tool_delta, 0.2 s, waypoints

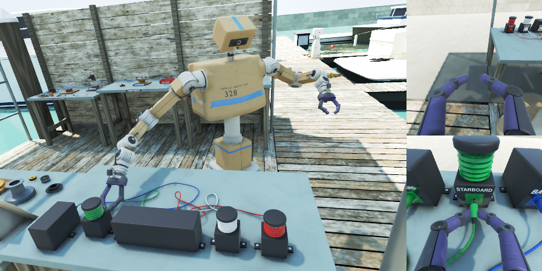R -446 657 809, -18 56 -81, -98 0 21, 9, tips 0 -13 146, 0 12 146. L 651 495 1272, -11 47 -88, -99 0 13, 23, tips 0 20 146, 0 -19 146. Base. Camera 1562, -3 41 91, 100 8 0

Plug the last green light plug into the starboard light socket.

R503500505500500500491t500517492i500474486 L500500500500500500499t500499501i500500500 B500500500
